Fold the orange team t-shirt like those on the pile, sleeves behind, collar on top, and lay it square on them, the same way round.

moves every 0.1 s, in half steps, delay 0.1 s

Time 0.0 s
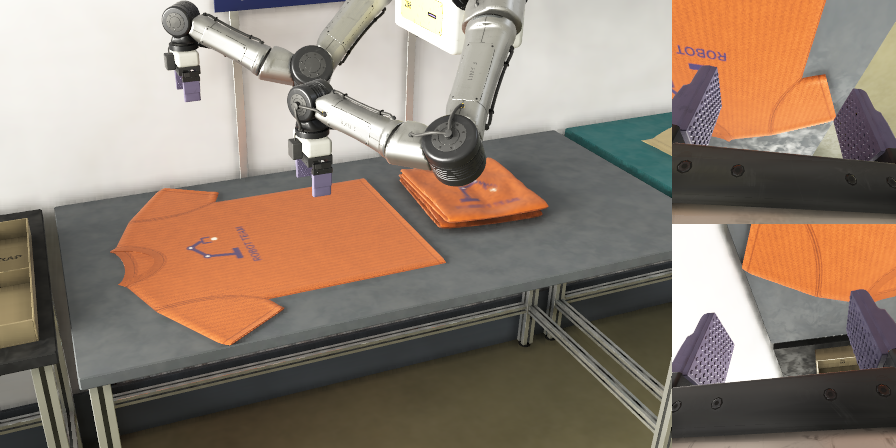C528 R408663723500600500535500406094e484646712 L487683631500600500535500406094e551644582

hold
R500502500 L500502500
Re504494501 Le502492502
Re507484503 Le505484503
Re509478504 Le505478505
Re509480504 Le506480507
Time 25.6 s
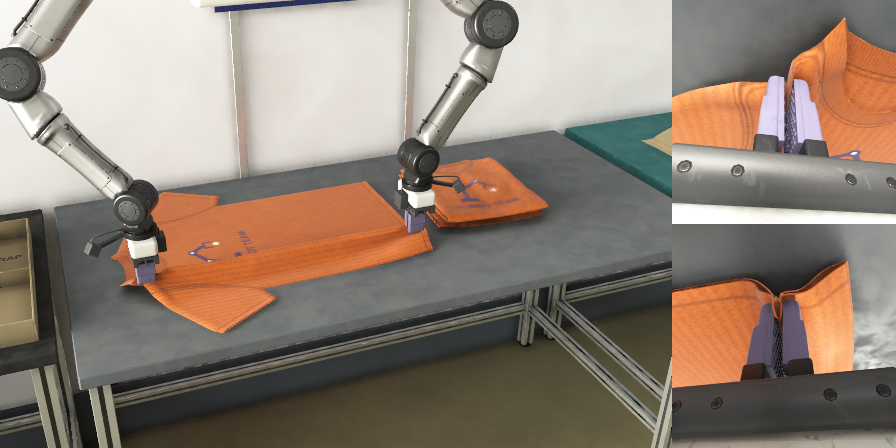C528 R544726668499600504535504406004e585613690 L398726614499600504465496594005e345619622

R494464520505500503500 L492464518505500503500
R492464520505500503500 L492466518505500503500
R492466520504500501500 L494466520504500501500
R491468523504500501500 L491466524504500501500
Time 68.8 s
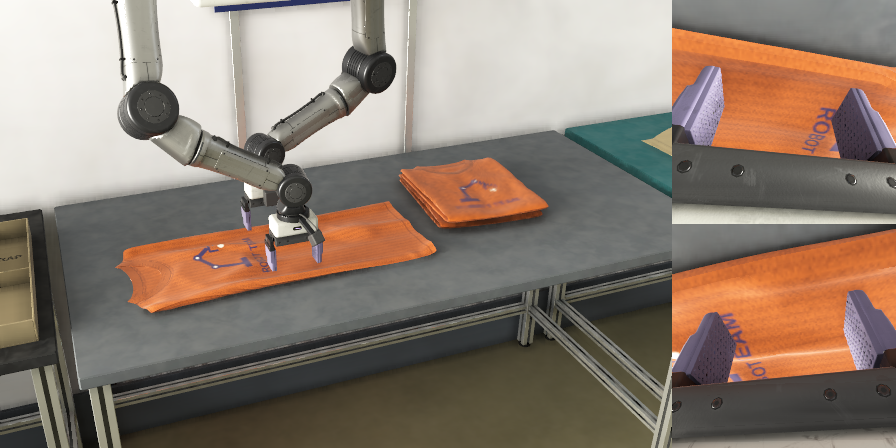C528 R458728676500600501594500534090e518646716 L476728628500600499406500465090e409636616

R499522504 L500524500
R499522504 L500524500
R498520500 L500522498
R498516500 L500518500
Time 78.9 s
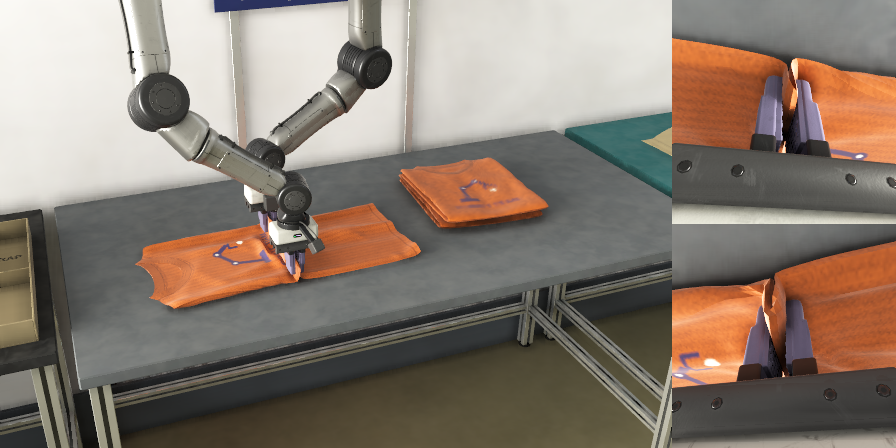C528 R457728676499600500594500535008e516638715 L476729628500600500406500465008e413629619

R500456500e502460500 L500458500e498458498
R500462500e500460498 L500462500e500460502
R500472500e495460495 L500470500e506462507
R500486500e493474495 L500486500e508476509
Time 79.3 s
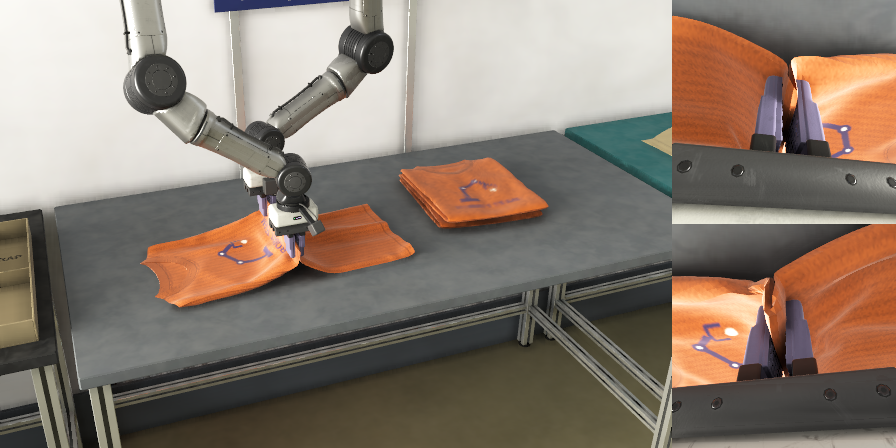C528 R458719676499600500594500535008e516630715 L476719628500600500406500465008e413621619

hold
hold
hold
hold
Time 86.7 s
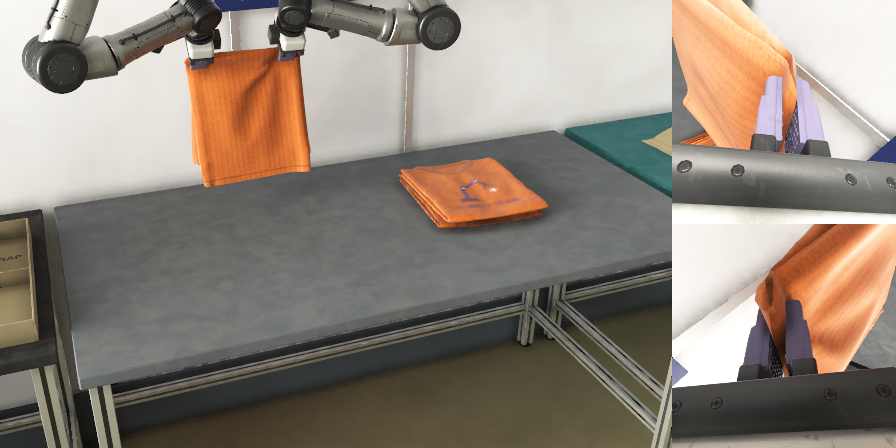C528 R469640723482579559522562425007e555618712 L418640708482579558477439576007e363617632

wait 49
B500495500
B500488500
B500480500
B500472500
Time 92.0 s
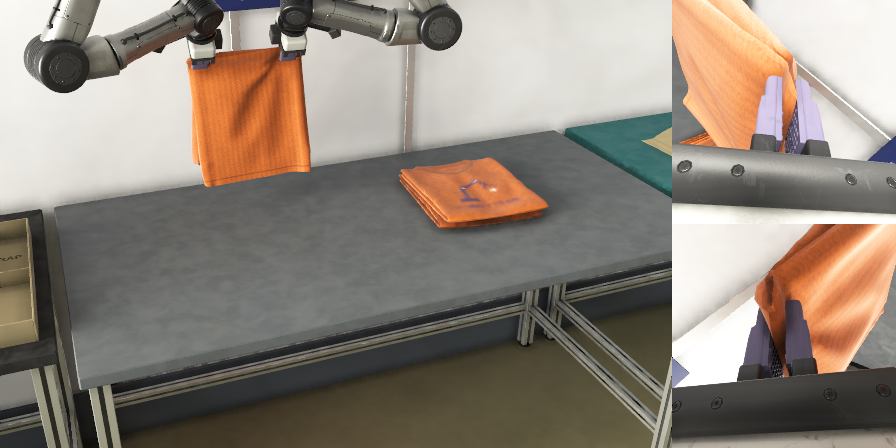C528 R471640724482579559522562425007e560618713 L421640709482579558477439576007e367617634

B501465500
L502500502 B501458501
B501451501
B501446500
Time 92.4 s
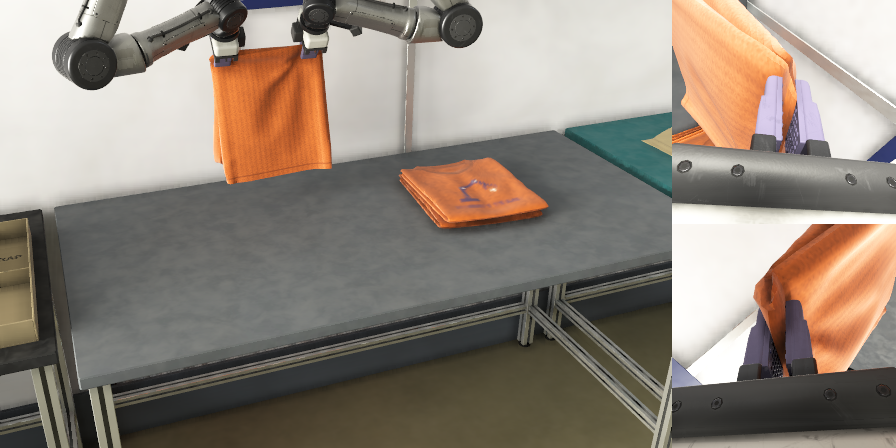C528 R486640730482579559523562425007e576618719 L436640715482579558477439576007e383617640

B501441500
B501437500
B501433501
B501431501
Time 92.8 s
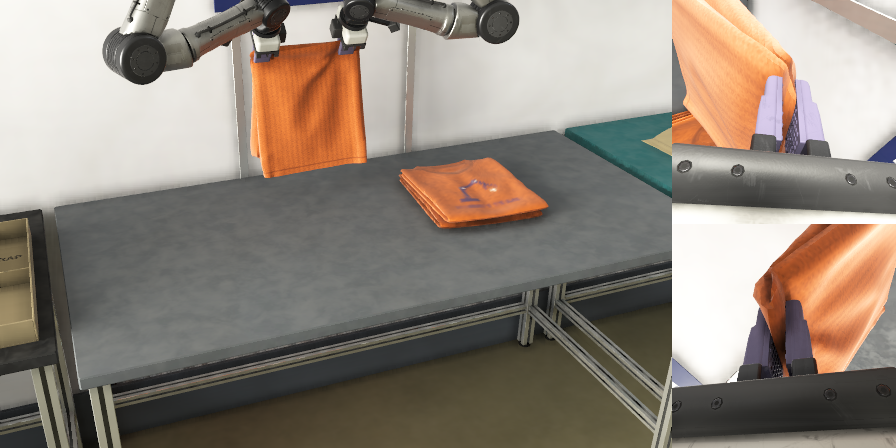C528 R511640739482579559523562425007e602618729 L461640724482579558477439576007e409617649

B501430501
B501429500
B501428500
B501429500
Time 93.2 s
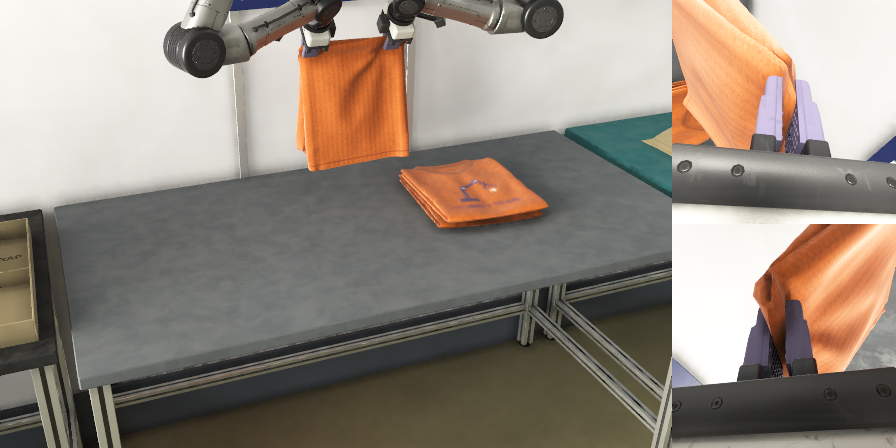C528 R540640750482579559523562425007e630618740 L490640734482579558477439576007e438617659

B501432501
B501435501
B501438500
B501443500
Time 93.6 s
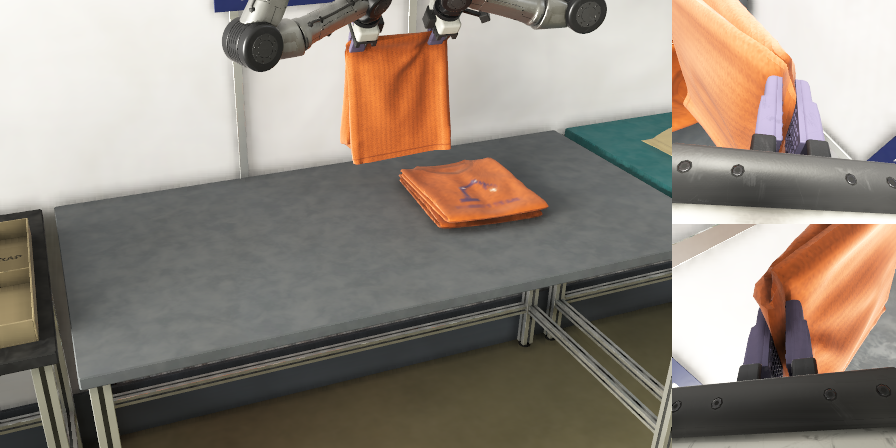C528 R567640760482579559523562425007e657618750 L517640744482579558476439576007e465617669

B501448500
B501454501
B501460500
B500467500
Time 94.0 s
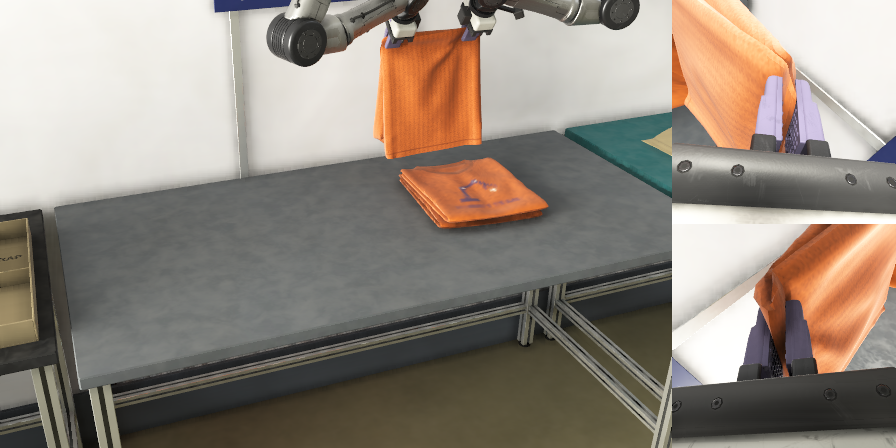C528 R588640768482579559523562425007e676618757 L538640752482579558476439576007e484617677

B500475500
B500482500
B500490500
hold
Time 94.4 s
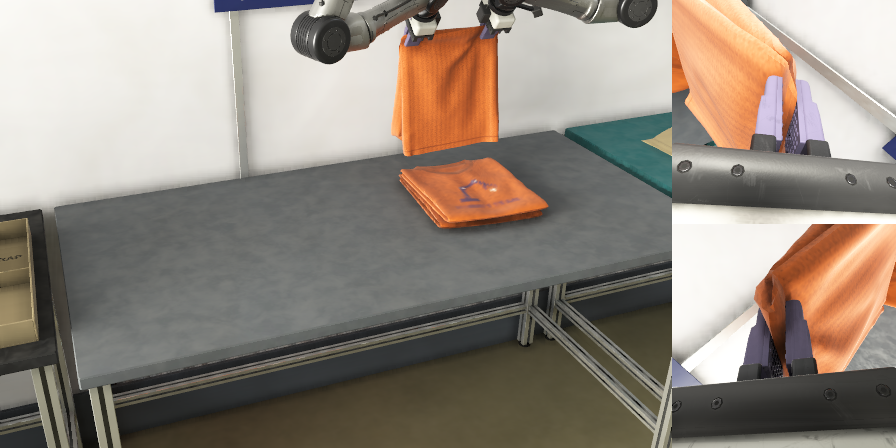C528 R597640771482579559523562425007e684618760 L547640756482579558476439576007e492617679

hold
hold
hold
hold
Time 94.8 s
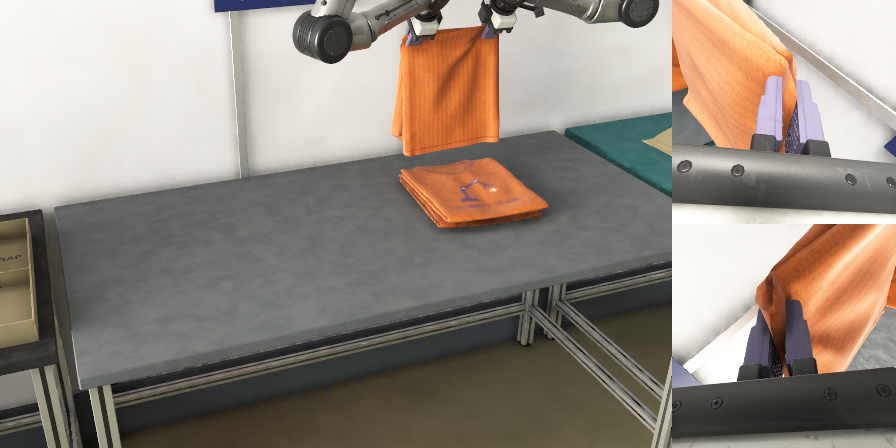C528 R597640771482579559523562425007e684618760 L547640756482579558476439576007e492617679

hold
hold
hold
hold
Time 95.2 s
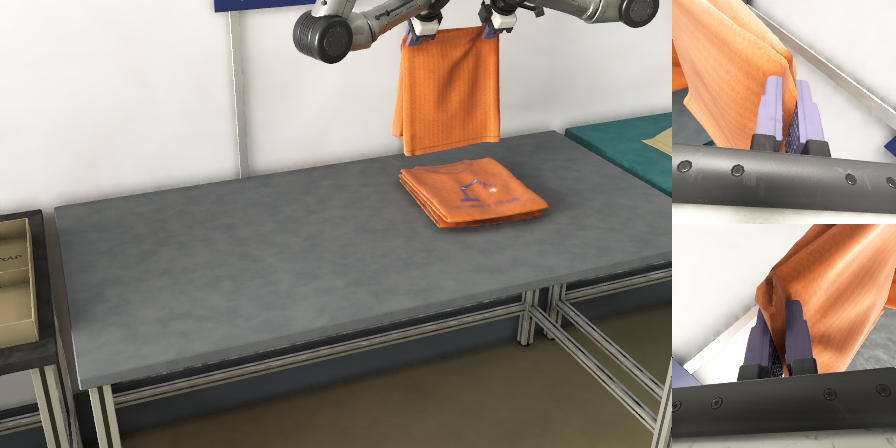C528 R597640771482579559523562425007e684618760 L547640756482579558476439576007e492617679

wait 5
R500502500 L500502500
R500510500e500510500 L500510500e500510500
R500524500e500526500 L500524500e500526500
R500536500e500538500 L500536500e500538500
R500536500e500538500 L500536500e500538500
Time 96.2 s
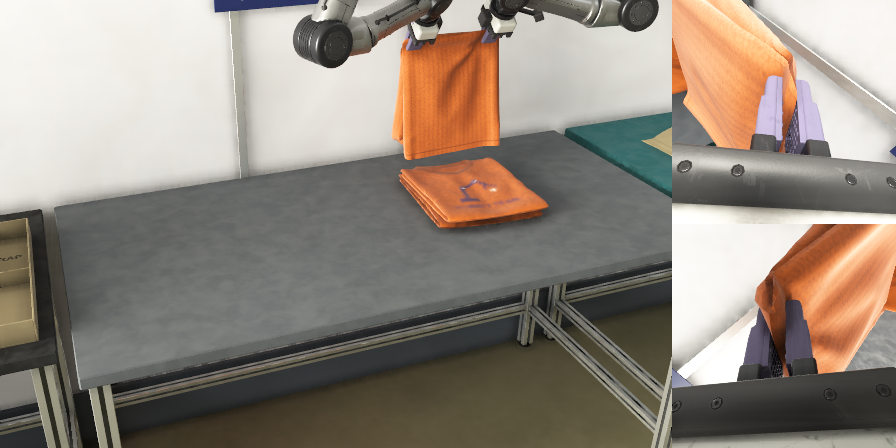C528 R597645771482579559523562425007e684623760 L547645756482579558476439576007e492622679

R500524500e500528500 L500526500e500528500
R500510500
hold
hold
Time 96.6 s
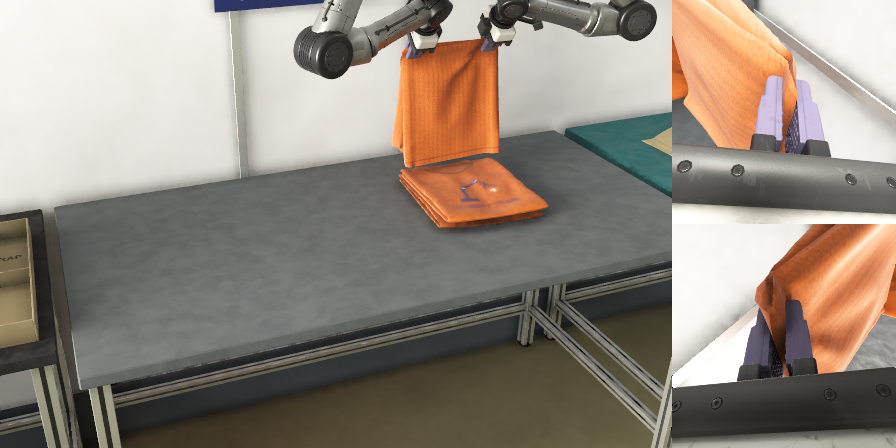C528 R597648771482579559523562425007e684627760 L547648756482579558476439576007e492625679

R500500500
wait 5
R500502508 L499502506
R499506515 L497504515500502500500
R498508519 L498506519
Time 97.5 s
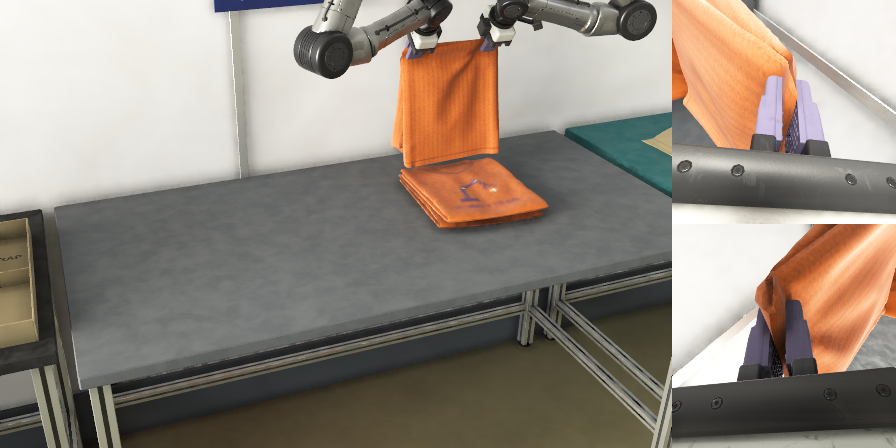C528 R597649772482579559523562425007e684626761 L547649757482579558477439576007e492625680

R498508517 L498508519
R499506516 L499508516
R499506515 L499506515
R499508506 L499508506
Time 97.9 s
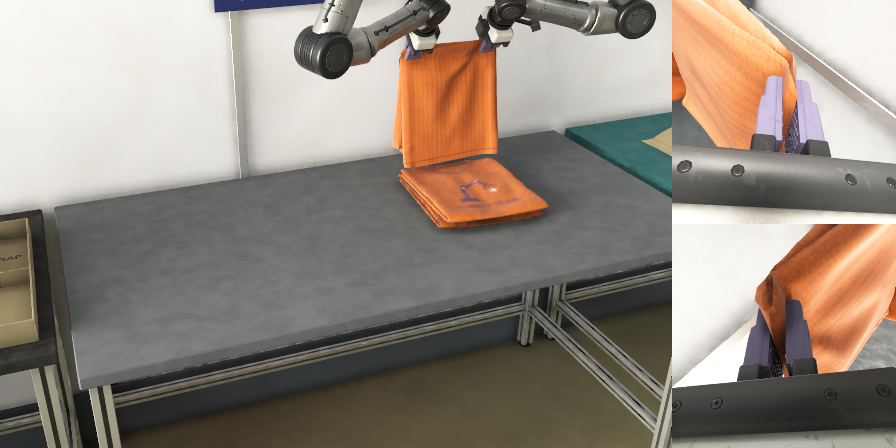C528 R597650776482579559523562425007e685626763 L547651761482579558477439576007e492626683

R502510498 L502510498
R504514489 L504512489
R507516484 L505516485
R508520480 L506520480
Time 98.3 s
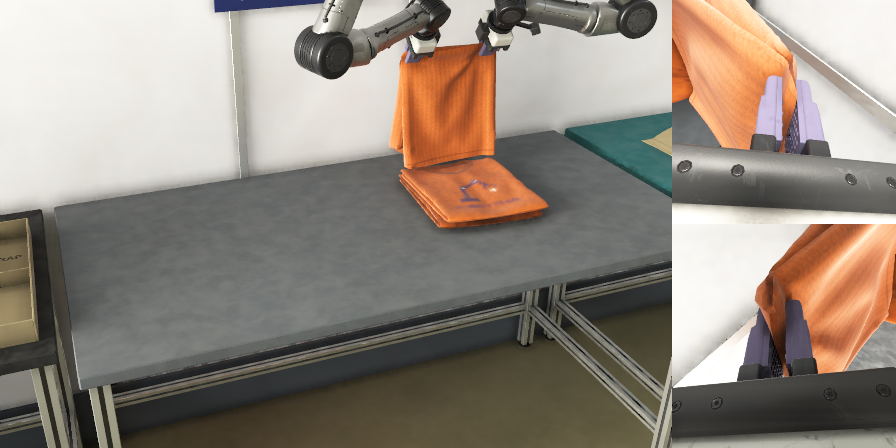C528 R597653774482579559523562425007e686625762 L547653759482579558477439576007e492626681

R509522476 L509522476
R510520471 L512520471502500502500
R511518467 L511518467
R512518463 L512518463
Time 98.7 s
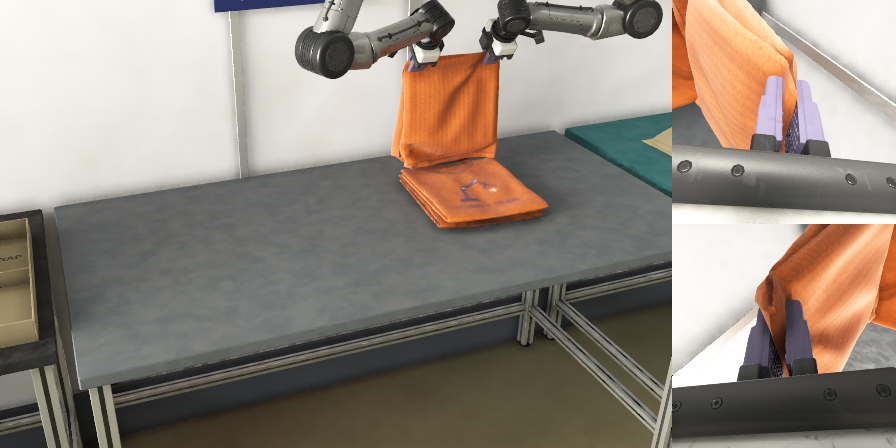C528 R599658768482579559523562425007e688625758 L550658753482579559477438575007e493625676

R512516463502502502500 L512516461502502500500
R512516463 L512518463
R512518463502500502500e507498484 L511520465502500502500
R511520467 L511520467
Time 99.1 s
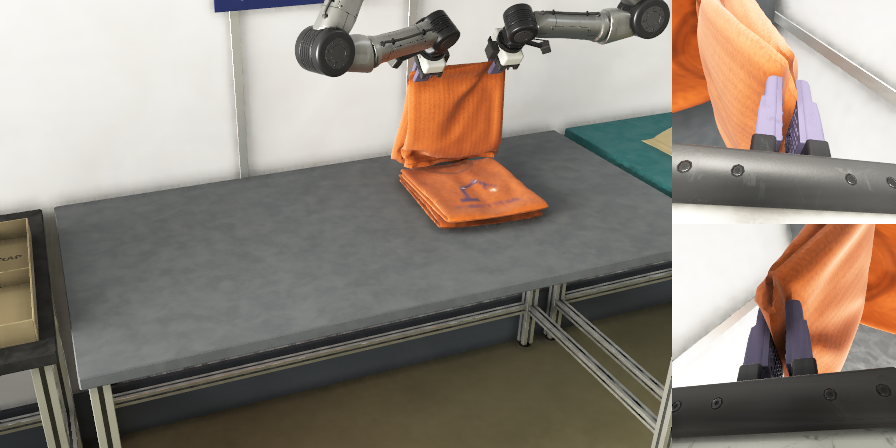C528 R602661760482578560522563426007e690624753 L552662745482578560478437574007e493622671

R511522467504500501500 L511522467502500502500
R511524467 L511522467504500501500e499492486
R511524467502500502500 L511524465
R510524471504500501500 L510524469502502502500
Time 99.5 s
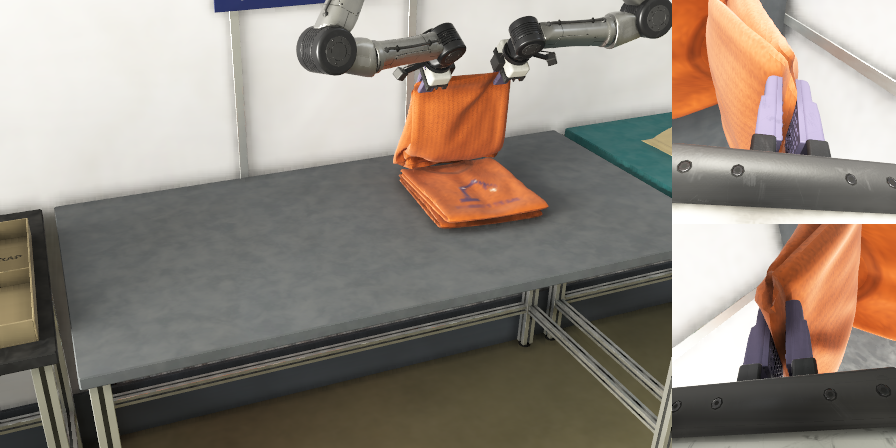C528 R604667753481576562522565427007e691624749 L554667738481576562478435573007e494621667

R511524467 L510526469502502502500
R511526467502500502500 L510526469504500501500
R510526469502500502500 L510524469504500501500
R510526469504500501500 L512524469
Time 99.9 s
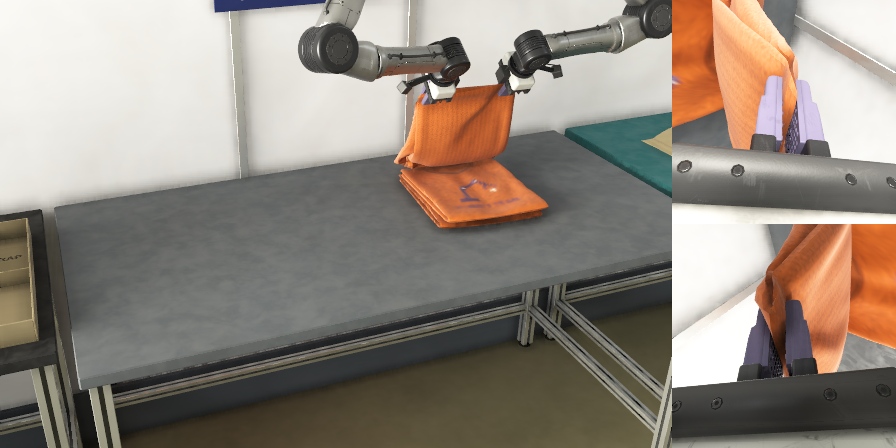C528 R607672746481575564522567429007e691624745 L557672731481574564478433571007e495620664

R510526469 L510526469502500502500
R510526469502500502500 L510528469502500502500
R510526471502500502500 L510526469504500501500
R510526471504500501500e494504489 L510526469504500501500
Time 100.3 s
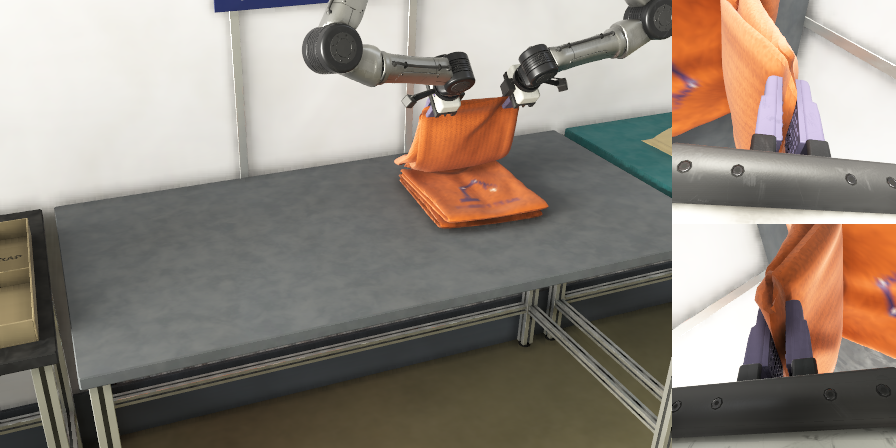C528 R609678740480573566521568430007e691624741 L559678725480573566479431570007e497619661

R510526471 L510528469
R510528471502500502500 L510528471502500502500
R510528469502500502500 L510526471504500501500
R510528469504500501500 L510526471
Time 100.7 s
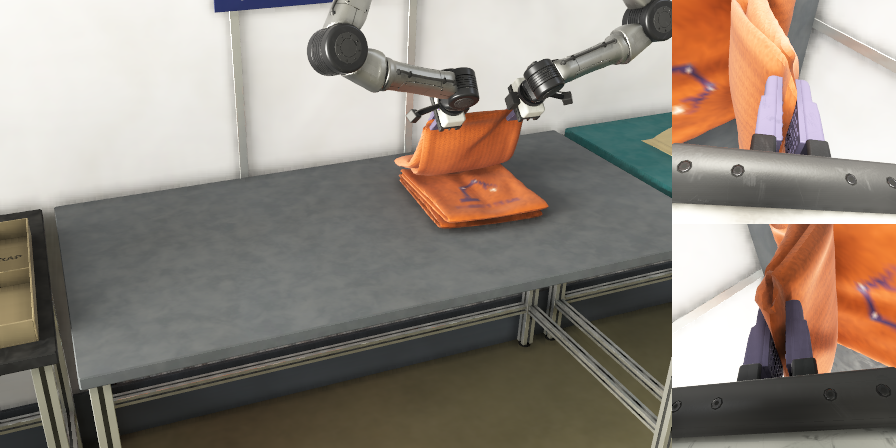C528 R611684733480571567521570432007e689625738 L561684718480571567479429568007e500619659

R508528472 L508528472502500502500
R509526474502502502500 L509528474502500502500
R509522476502502502500 L509524476502502502500
R508520478502500502500 L506520478502502502500
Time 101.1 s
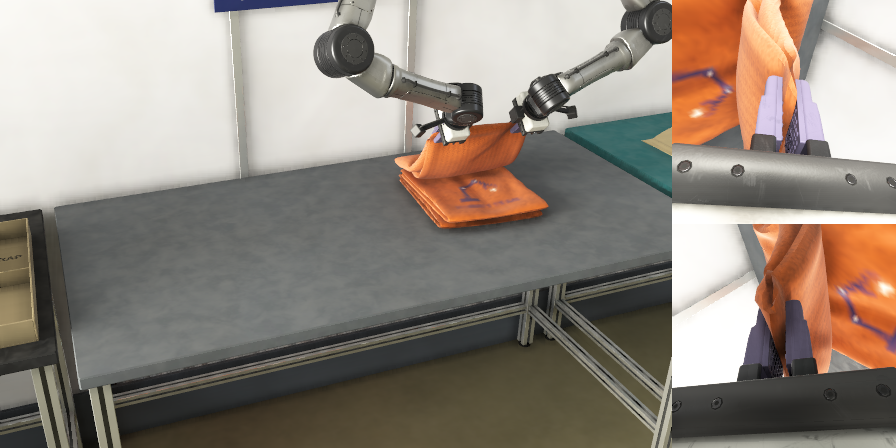C528 R613690727480569569520572434007e687625734 L563690712479569569480428567007e503620658

R505518485 L504516483502500502500e507504505
R506514489502500500500 L505512487
R504508491 L503510493502500500500
R501504494 L501506496
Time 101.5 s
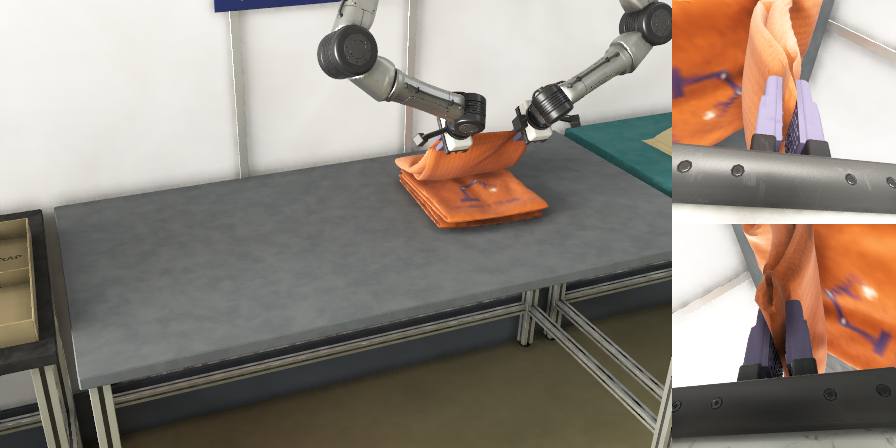C528 R614693724479568570520573435007e685626732 L564693709479568570480427565007e505620659

hold
hold
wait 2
R503504495500500502500 L501504496
R504510491 L504508489500500502500
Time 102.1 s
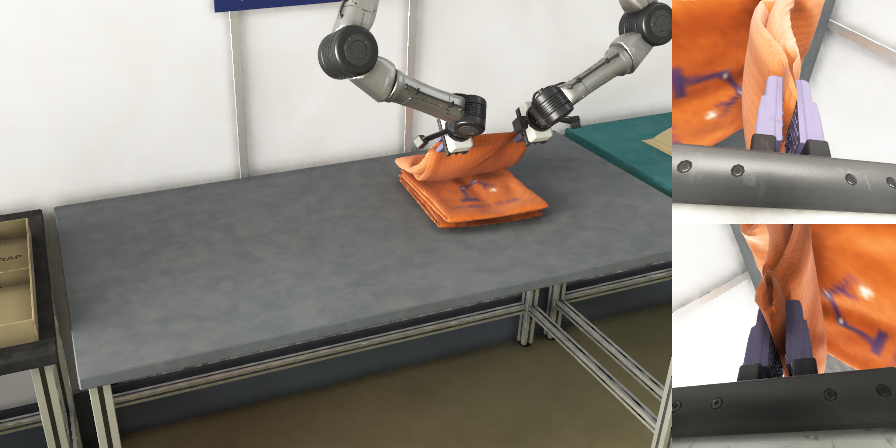C528 R614693724479568570520573435007e685626731 L564693709479568570480427565007e505620659

R505516485502500502500 L507516484502500502500
R506522480 L506522480
R508526478502500502500 L508524478502500502500
R509526476504500501500 L509526476504500501500
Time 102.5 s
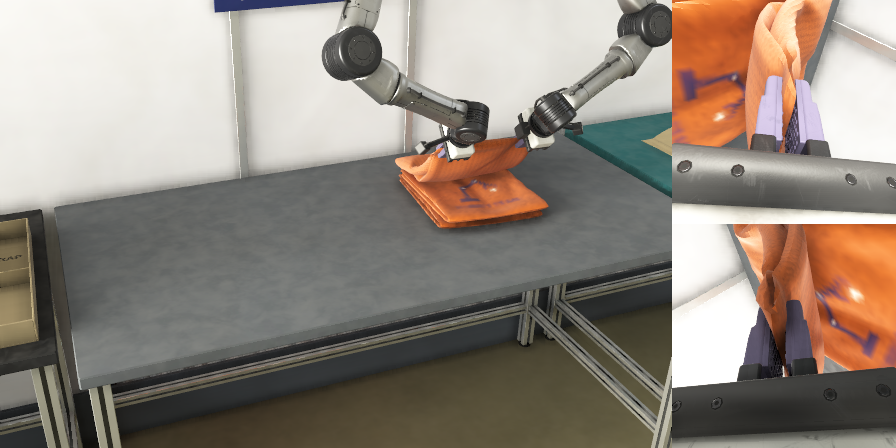C528 R615697721479567571519574436007e683626729 L565697706478567571481426564007e508621659

R509526476504500501500 L509528476
R507526476502500502500e479508488 L507526476502500502500
R508528478502500502500 L507526476504500501500
R508528478504500501500 L507528476504500501500
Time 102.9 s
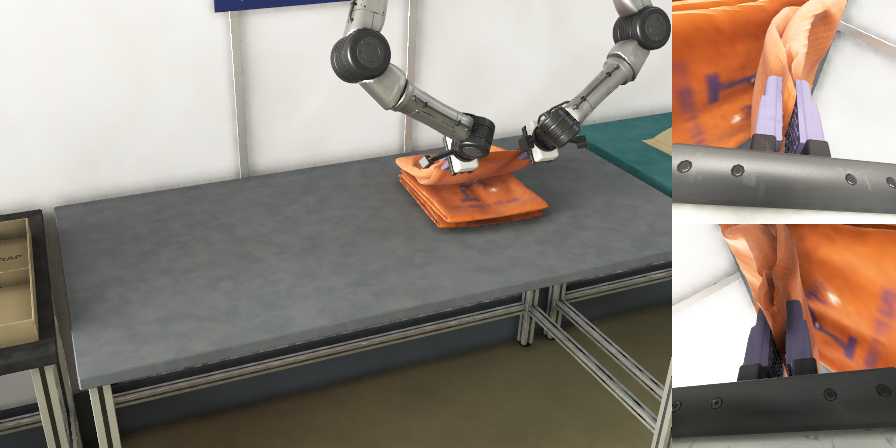C528 R617703716478565573519576438007e678628725 L567703700478565573481424562007e513623659

R509526476504500501500 L507528476502500502500
R507526476504500501500 L507526476502500502500
R507526476504500501500 L508526478504500501500
R507528476504500501500 L508528478504500501500
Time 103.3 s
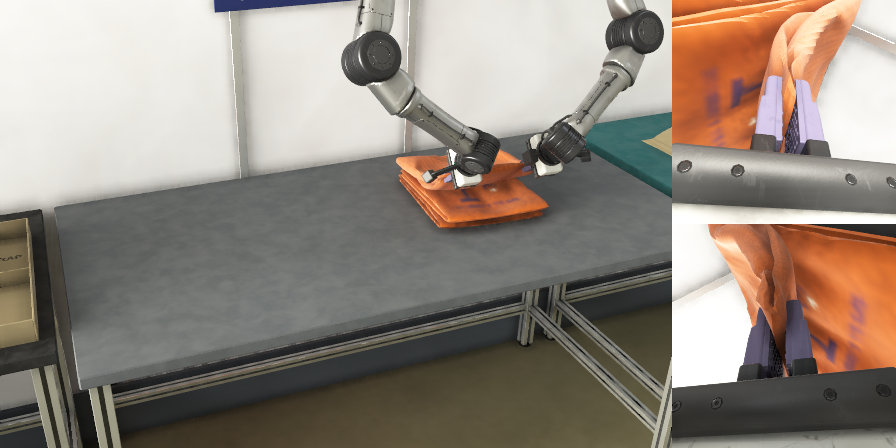C528 R618709711477562575518578440007e672629721 L568709695477563574482422560007e519624660

R508528478505500503500 L508528478504500501500
R508528478505500503500 L508528478505500503500
R506526478504500501500 L506526478505502503500
R506524480504500501500 L506524480504500501500
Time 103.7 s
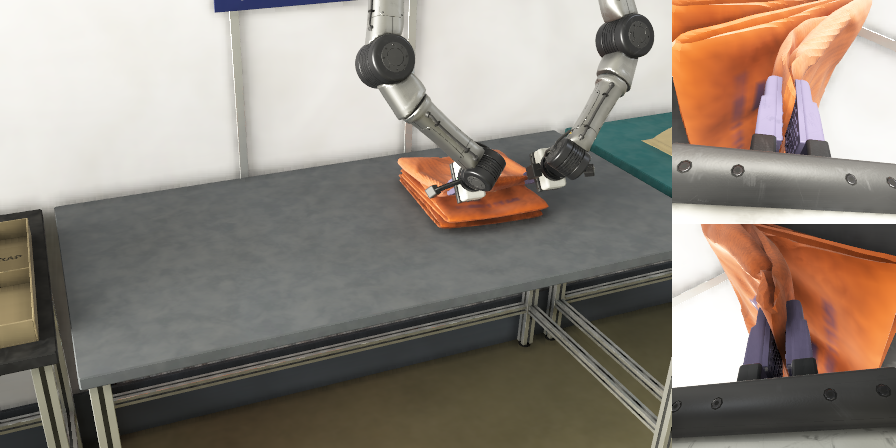C528 R620715706476559577517581443007e664630715 L570715690476560577483420557007e528626662

R505520485 L503520485504500501500
R504514489502502500500 L504514491
hold
R500502498500500500500
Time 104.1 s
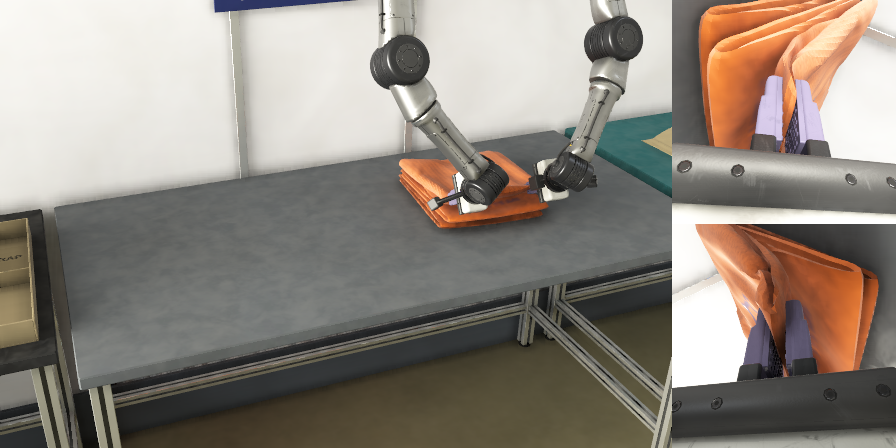C528 R620719703476557579516582445007e658630711 L570719688476558578484418555007e533627664

hold
hold
L500500498
hold
hold
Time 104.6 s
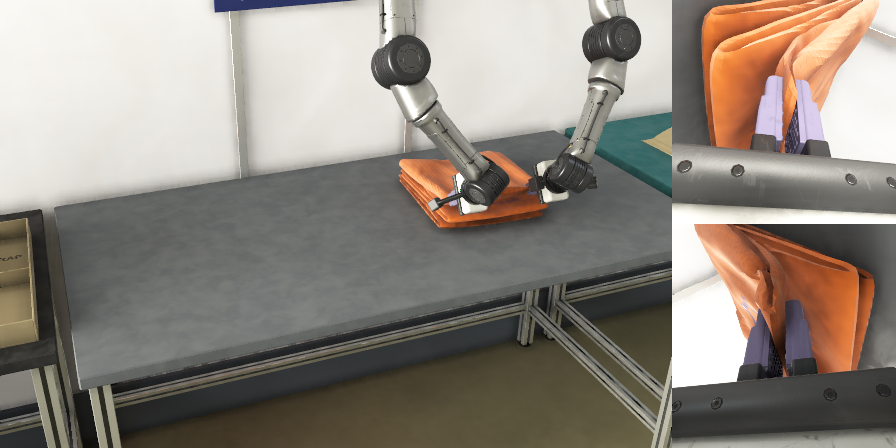C528 R621719703476557578516582445007e658630711 L570719688476558578484418555007e533627664

L500500500
R500500500 L500502500502500500500
R500504500 L500506500
R500508500502500500500 L500510500
R498508500 L500510500502500502500
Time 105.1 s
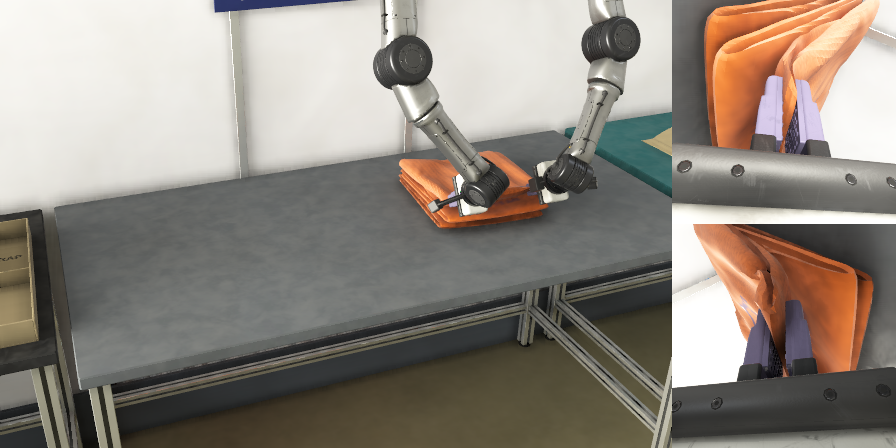C528 R621720703476557579517582445007e657630711 L570720688476557579483418555007e534628665

R498508500502500502500 L500510500
R502508500 L502510500
R500506500 L500506498502500500500
L500502500
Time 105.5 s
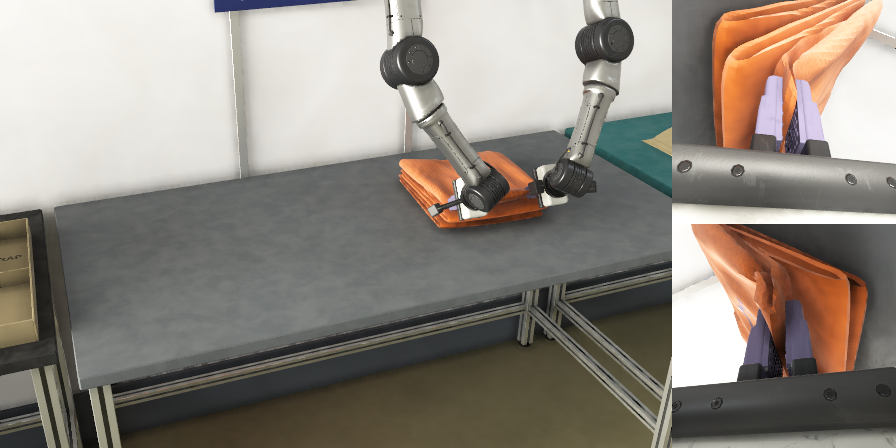C528 R620722703476556579516583446007e653630710 L570722688476556580484417553007e538628666

hold
R500500500
hold
hold
R500500500502500500521 L500500500500500500521
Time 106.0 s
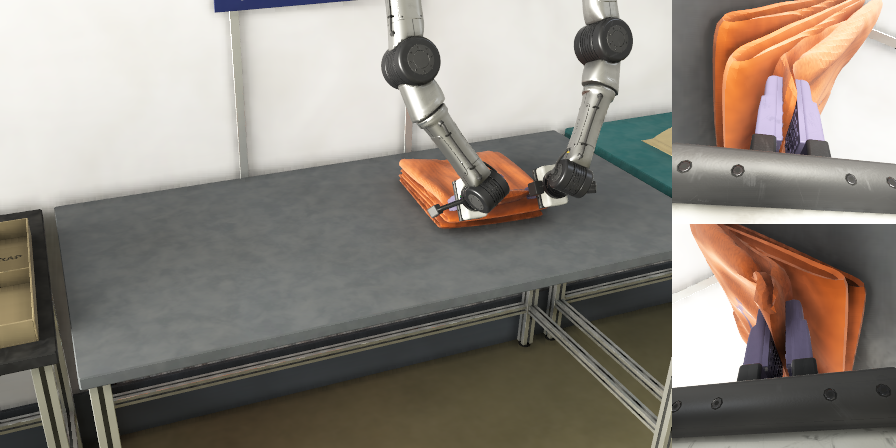C528 R620722703476556579516583446007e653630710 L570722688476556580484417553007e538629667

hold
hold
hold
hold
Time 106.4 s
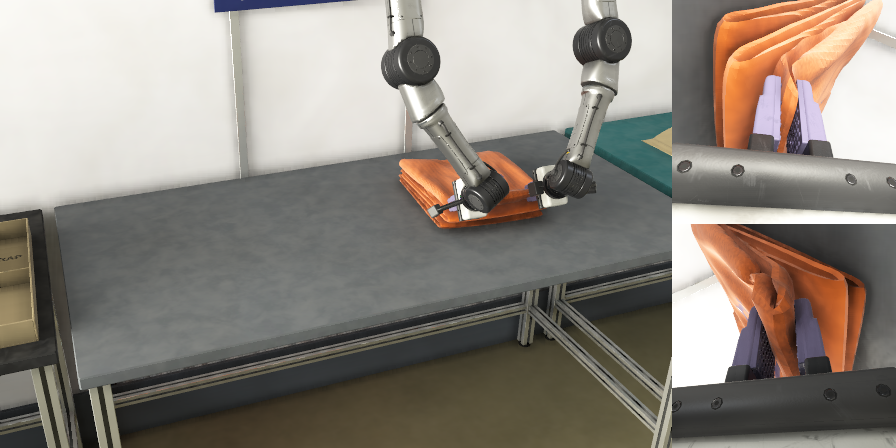C528 R620722703476556580516583447028e652630709 L570722688476556580483417553019e538629667

hold
R500500498 L500500498
R501498494 L501498494
R503496487 L503496487498500502500
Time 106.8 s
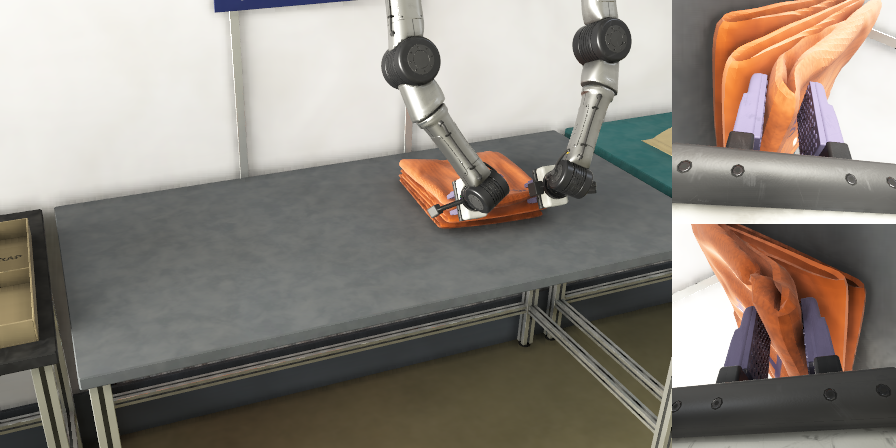C528 R620722702476556580516583447028e652630709 L570722687476556580484417553028e538628666

R506492480 L506492478
R509490474 L509488476
R508488472500502500500 L507486474
R507486474 L507486476
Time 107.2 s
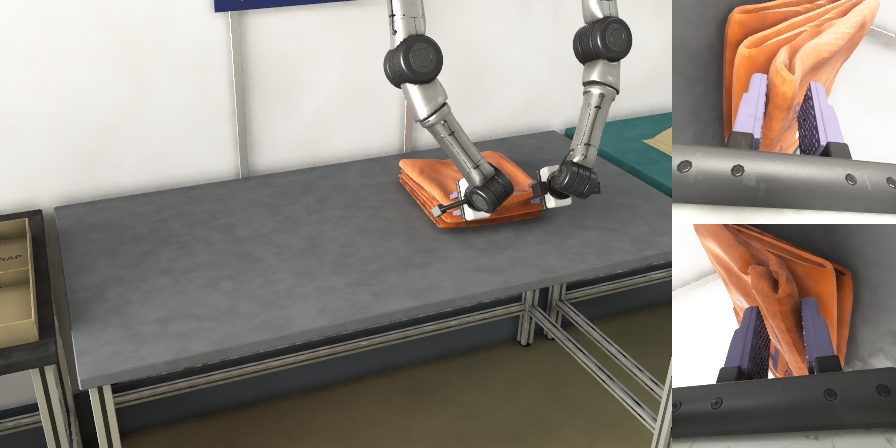C528 R622720697476556580516583447028e651628706 L572719682476556579484417554028e539627664

R506484478 L508486478
R508484478 L508484480
R508484480 L506482480
R506484482 L506482480
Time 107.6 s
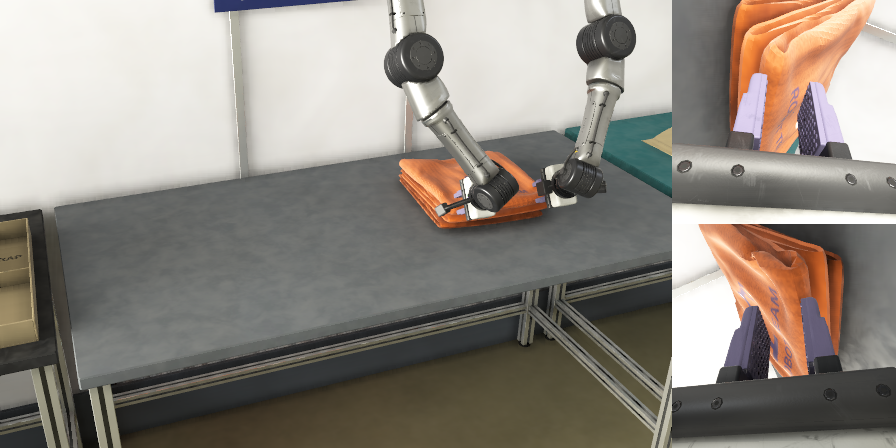C528 R623716692477556580516583447028e653627703 L573716678476556579484417554028e539625661

R506482482496500499500 L506482482496500499500
R506480482493500497500 L506482482493500497500
R505480485491500498500 L502480483491500496500
R503480487489500498500 L505478487489500496500
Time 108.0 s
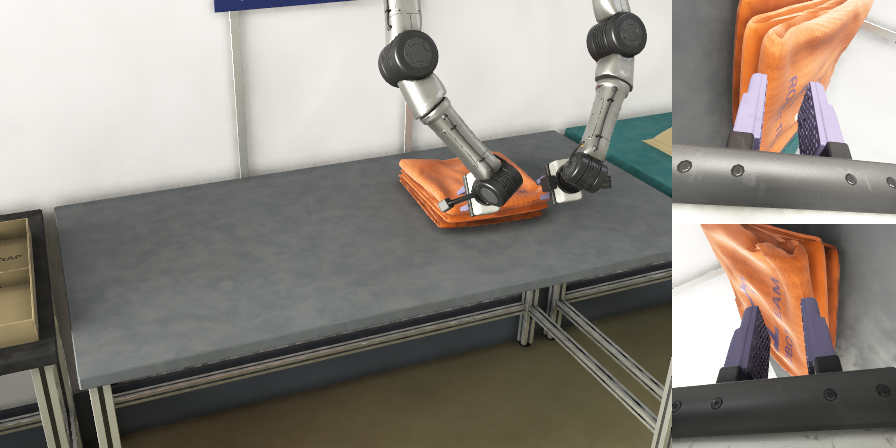C528 R624712689478559577517580443028e660626704 L575712674477560577483420557028e534623656

R504482489491500498500 L502482489491500498500
R503488493493500497500 L503488493493500497500
R500494498
R500498500
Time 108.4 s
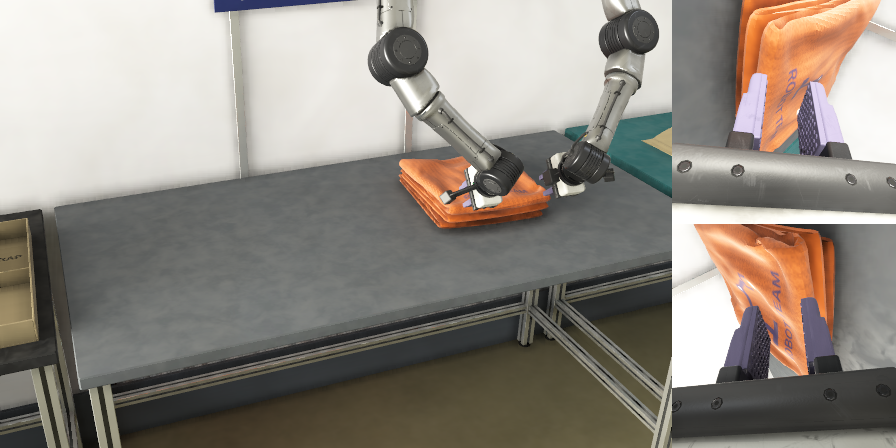C528 R625709687479564574518577439028e666625705 L575709672478565573482424562028e530621653

hold
hold
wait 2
R505496503498500498540 L494494499498500498540
R510490508494498499540 L483488498496500499540
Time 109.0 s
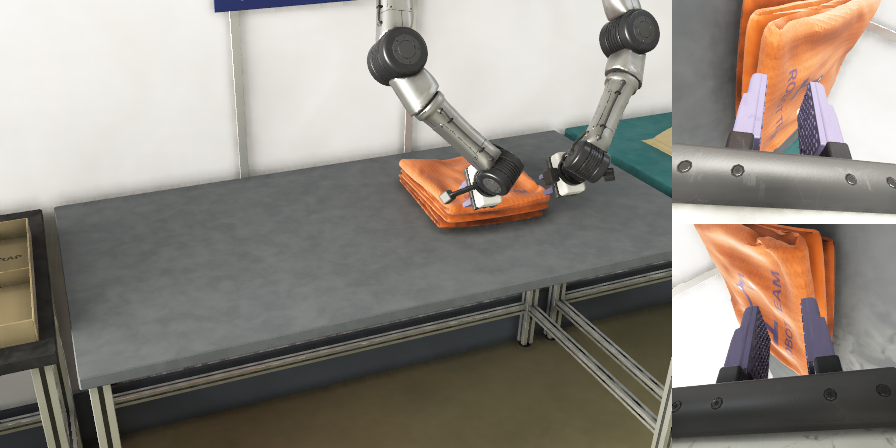C528 R625709687479564574518577438028e667625706 L575709672478565573481424562028e529621653

R517484513491498498540 L472482494491500498540
R522480518489500496540 L466476495489500496540
R527474521487500495540e560492540 L456470495487500495540
R531470528487498495540 L448468497487500495540
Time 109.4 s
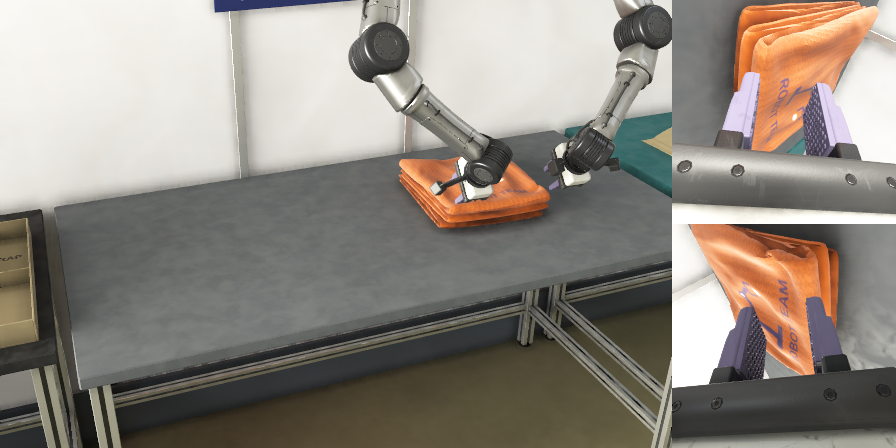C528 R630704691480571568521571432044e678623712 L567704671479571567479430568047e516617649

R532470534485498495540 L443468500485498495540e416472491
R532472534482498494540 L443472502482498494538
R530476536480498494500 L444476506482498494500
R527482539480498494500 L444482508482500494500
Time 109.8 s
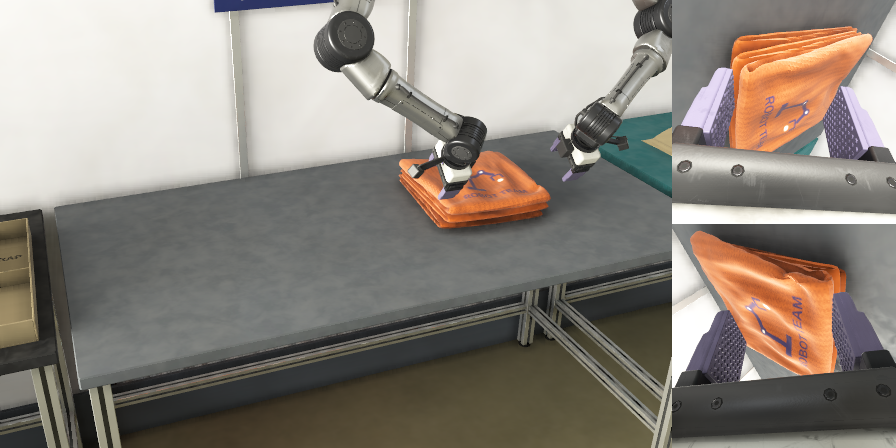C528 R637698698483580557525560424080e693619723 L555697671482580557475440576083e499610648

R525486542482498494500 L445486512482500494500
R523486542482500494500 L443488519482498494500
R523486542482500494500 L443488520480498494500
R520488547482498494500 L444488524480498494500
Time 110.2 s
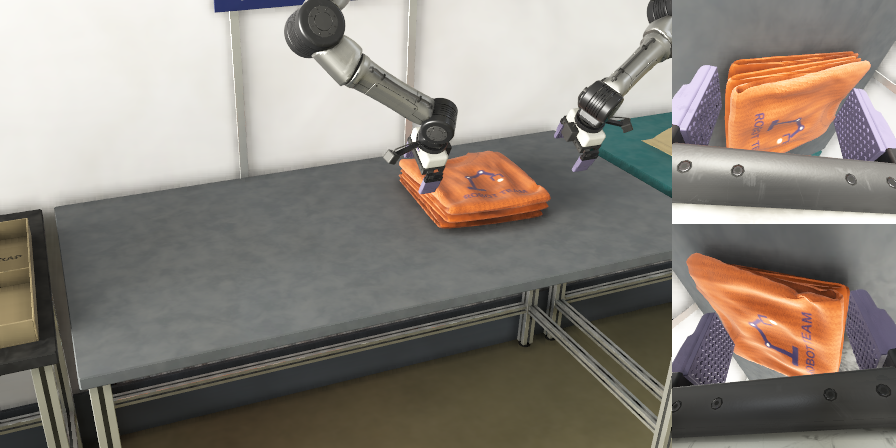C528 R642695707486588545528547416093e702614733 L543694675486588544472453584094e485604651

R517488550480498494500 L443488529482498494500
R517488550480498494500 L441490531482500494500
R515490552482498494500 L442492535482500494500
R514492556482500494500e519478561 L443492539480498494500
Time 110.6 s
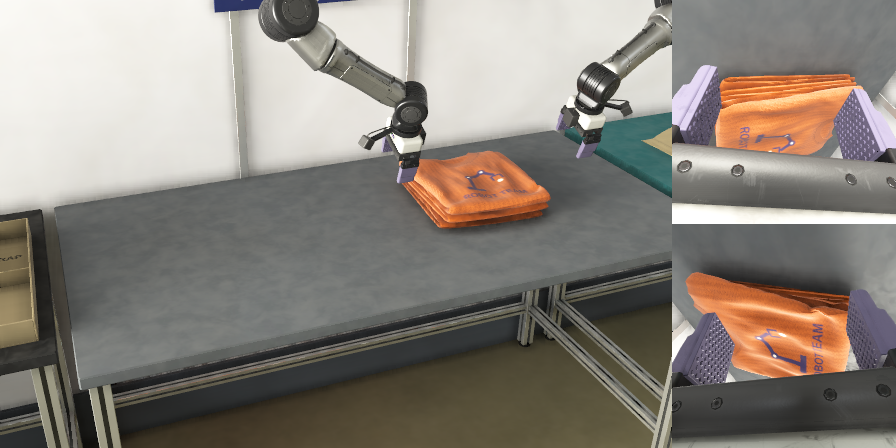C528 R646692718490594532531533411093e709609744 L531692682490594531470467589094e472598656

R512492557480500494500 L444492543480498494500
R511492559480498494500 L443492547482498492500e447476546
R507494560480498494500 L443494549482500492500
R505494562482498494500 L444494553482500494500
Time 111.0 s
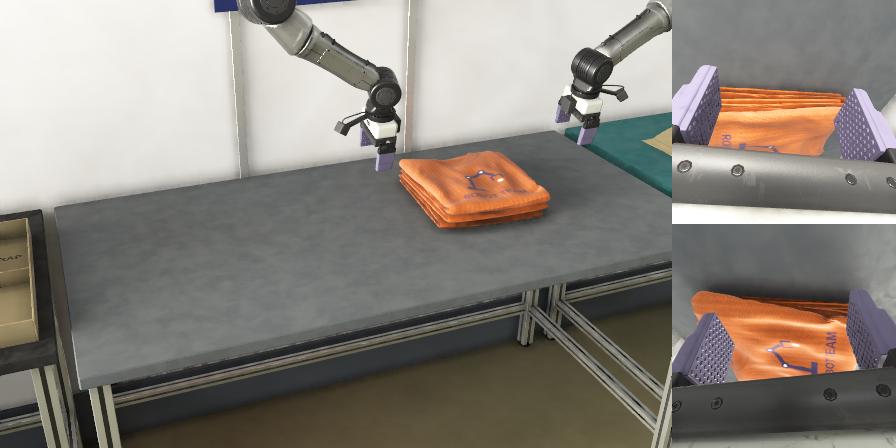C528 R648691730494598517533518407093e712605757 L518690692495598517467482593094e461592666

R505496560482498494500 L448496554482498494500
R502498557483500496500 L452498551483498496500
R499498553487500495500 L459498548485500495500
R499498543489498496500 L467498538489500496500
